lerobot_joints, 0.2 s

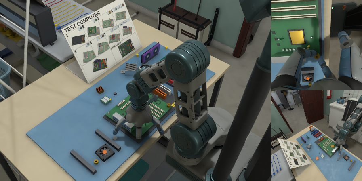R joints -86 89 7 142 -1 32 -135, 312 157 58, -1 1 -100, -67 74 2, 12, tips 0 -15 157, 97 0 156, 0 16 157, -98 0 156. Torso joints 578. Base. Camera -167 724 1070, 46 -52 -72, -75 -66 1
{"j1.pos": -86.3, "j2.pos": 89.4, "j3.pos": 6.8, "j4.pos": 142.2, "j5.pos": -0.8, "j6.pos": 31.9, "j7.pos": -134.6, "grip.pos": 7, "thumb_x.pos": 0.0, "thumb_y.pos": -15.3, "thumb_z.pos": 156.7, "index_x.pos": 96.7, "index_y.pos": 0.0, "index_z.pos": 155.8, "middle_x.pos": 0.0, "middle_y.pos": 15.6, "middle_z.pos": 156.8, "ring_x.pos": -97.5, "ring_y.pos": 0.0, "ring_z.pos": 156.0, "t1.pos": 578.3, "forward.pos": 0.0, "left.pos": 0.0, "turn_left.pos": 0.0}

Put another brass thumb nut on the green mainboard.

{"j1.pos": -86.2, "j2.pos": 89.4, "j3.pos": 7.0, "j4.pos": 142.3, "j5.pos": -0.8, "j6.pos": 31.5, "j7.pos": -134.7, "grip.pos": 0, "thumb_x.pos": 0.0, "thumb_y.pos": -6.2, "thumb_z.pos": 152.3, "index_x.pos": 96.8, "index_y.pos": 0.0, "index_z.pos": 155.8, "middle_x.pos": 0.0, "middle_y.pos": 1.1, "middle_z.pos": 149.0, "ring_x.pos": -98.0, "ring_y.pos": 0.0, "ring_z.pos": 155.6, "t1.pos": 578.4, "forward.pos": 0.0, "left.pos": 0.0, "turn_left.pos": 0.0}
